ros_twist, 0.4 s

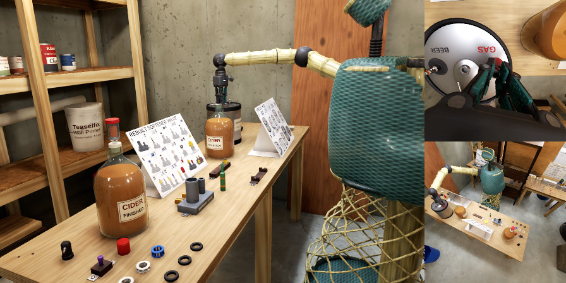R 910 -108 279, 0 0 -100, 3 100 0, 13. Base. Camera -308 1374 564, 64 -72 -27, -76 -65 -4

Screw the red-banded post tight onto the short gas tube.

twist: {linear: {x: -0.001, y: -0.003, z: 0.000}, angular: {x: -0.02, y: -0.01, z: -1.95}}
gripper: {position: 0.009}
cmd_vel: {linear: {x: 0.000, y: 0.000}, angular: {z: 0.000}}
